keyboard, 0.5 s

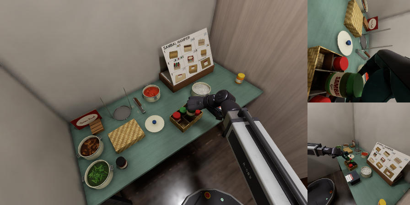R 154 683 497, -2 84 54, -100 0 -2, 24, tips 15 15 122, 15 74 123, 7 33 70, -8 29 64, -17 31 56. Base. Camera 847, -8 77 63, 99 11 0

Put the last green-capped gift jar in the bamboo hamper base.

> a3 f39 l1 x15
